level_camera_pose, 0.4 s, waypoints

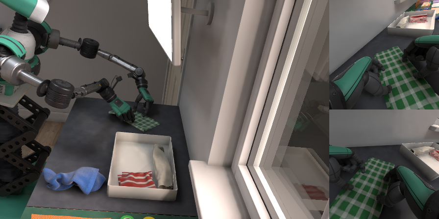R -87 791 1460, 27 90 34, 79 0 -61, 32, tips 14 14 124, 15 79 125, 7 44 75, -10 40 66, -21 39 60. L -33 790 1536, -27 91 -33, -79 -1 62, 32, tips 15 -15 124, 15 -79 125, 6 -43 74, -10 -40 66, -21 -39 60. Base. Camera 808, 6 44 90, 99 -13 0
R478698615527590534579500439032t500500500i500500500m500500500r500500500l500500500 L492698634473591467421499562032t500500500i500500500m500500500r500500500l500500500 B500500500

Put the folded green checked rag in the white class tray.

R478699615527590534579500439032m500499499 Li500501500
